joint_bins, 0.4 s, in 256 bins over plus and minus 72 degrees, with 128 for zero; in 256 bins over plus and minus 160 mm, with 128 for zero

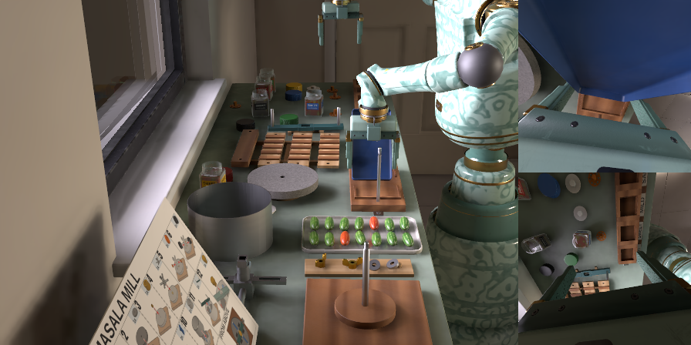R joints 97 68 -77 123 140 -124 10, 397 -300 250, 0 1 -100, -100 1 0, 110. L joints 92 65 -106 118 102 -87 -17, 405 304 76, 1 1 -100, -99 13 -1, 100. Torso joints 320. Base. Camera 729 1930 774, -2 -92 -40, -100 4 -4

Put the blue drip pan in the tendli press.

128 128 128 128 128 128 128 255 130 126 123 131 121 115 141 220 128 128 128 128
